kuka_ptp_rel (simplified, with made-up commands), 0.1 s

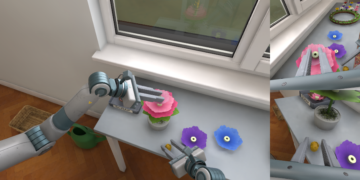R joints -28 29 22 124 -111 59 -40, 427 -342 33, 65 44 -61, 56 -83 0, 40. L joints 41 -10 -50 96 -142 70 -8, 558 -296 215, 24 -81 -54, -96 -28 -1, 21. Torso joints 711. Camera 87 -276 847, 62 10 -78, 9 -99 -6

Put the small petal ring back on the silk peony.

R: PTP_REL {A1 -0.07, A2 -0.10, A3 -0.09, A4 -0.13, A5 -0.01, A6 -0.15, A7 -0.22}
L: PTP_REL {A1 -0.20, A2 0.09, A3 -0.10, A4 -0.21, A5 -0.03, A6 -0.35, A7 -0.21}
L: GRIP(19.5)
